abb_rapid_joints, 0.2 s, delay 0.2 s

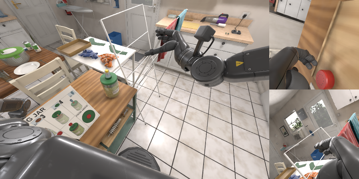R joints 135 25 -132 126 -10 -48 -155, 450 68 531, 25 93 -27, 93 -15 33, 96, tips 15 -12 123, 21 106 124, 4 106 125, -13 107 122, -28 104 102. L joints 39 85 -105 54 101 -72 107, 12 719 52, -24 -38 -89, 85 -53 0, 59, tips 15 -10 124, 24 -84 125, 6 -84 125, -10 -40 66, -21 -39 59. Torso joints 396. Base. Camera 63 26 703, 61 19 -77, 29 -96 0
T_ROB_R: MoveAbsJ [135.5,24.6,-132.0,125.8,-10.0,-47.9,-155.1], vmax, fine, tool0;
T_ROB_R: g_MoveTo 96.0;
T_ROB_R: Set_thumb [14.9,-12.0,123.1];
T_ROB_R: Set_index [21.1,105.6,124.2];
T_ROB_R: Set_middle [3.9,106.3,125.3];
T_ROB_R: Set_ring [-12.5,106.7,121.6];
T_ROB_R: Set_little [-28.1,104.4,102.2];
T_ROB_L: MoveAbsJ [39.4,85.5,-105.2,54.2,101.4,-72.0,106.5], vmax, fine, tool0;
T_ROB_L: g_MoveTo 59.2;
T_ROB_L: Set_thumb [15.0,-9.6,124.0];
T_ROB_L: Set_index [24.0,-83.8,125.1];
T_ROB_L: Set_middle [6.3,-83.7,125.0];
T_ROB_L: Set_ring [-9.5,-40.5,65.8];
T_ROB_L: Set_little [-21.2,-39.0,59.5];
Set_torso [396.2];
Set_base [0.0,0.0,0.0];

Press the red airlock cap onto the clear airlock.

T_ROB_L: MoveAbsJ [36.5,82.1,-106.0,51.7,103.5,-68.9,106.8], vmax, fine, tool0;
T_ROB_L: g_MoveTo 33.7;
T_ROB_L: Set_thumb [15.0,-23.8,124.1];
T_ROB_L: Set_index [24.0,-70.1,125.2];
T_ROB_L: Set_middle [6.2,-70.1,125.0];
T_ROB_L: Set_ring [-9.6,-40.5,65.5];
T_ROB_L: Set_little [-20.9,-39.1,59.3];
Set_base [0.0,0.2,0.0];
